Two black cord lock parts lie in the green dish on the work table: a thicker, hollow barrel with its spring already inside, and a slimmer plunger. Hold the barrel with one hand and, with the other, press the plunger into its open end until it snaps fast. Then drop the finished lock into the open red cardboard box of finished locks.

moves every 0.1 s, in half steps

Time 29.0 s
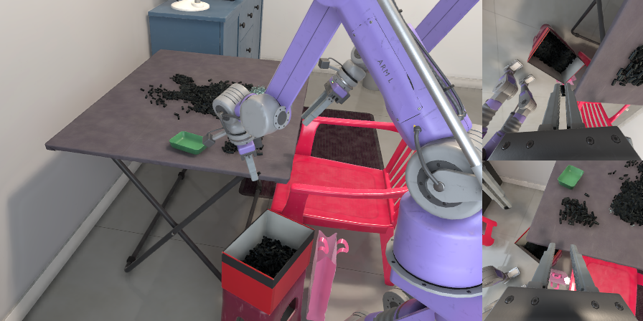C533 R552638520440580501504501600030e627516467 L516656474524594524477481596009e542522418

R504532495498500499500e506532492 L504532495e506532492
R503544497e507548488 L503544497e510546490
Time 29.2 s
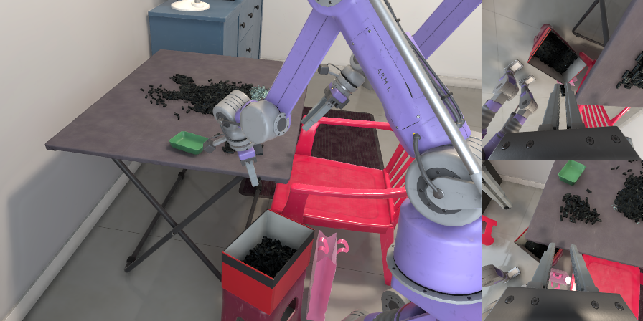C533 R553643520441581501504502600030e627519466 L516661473524594524477482596009e543526418

R500542500e506548489 L500542500500498500500e510548490
R497538503e506544492 L497538503e509544492
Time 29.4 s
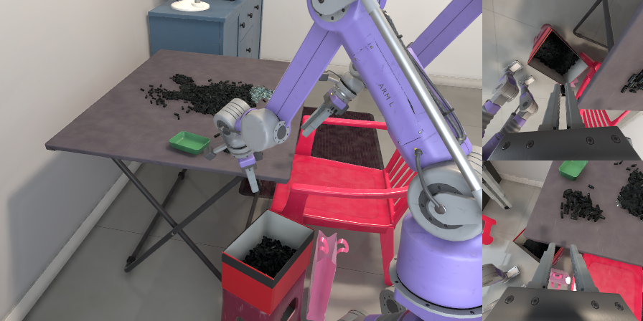C533 R553647519441580501504502600030e628524465 L516666473524594524477482596009e544531417

R495530506e507538488 L495530506e510536490
R496514505502500501500e506520492 L496514505e506520492
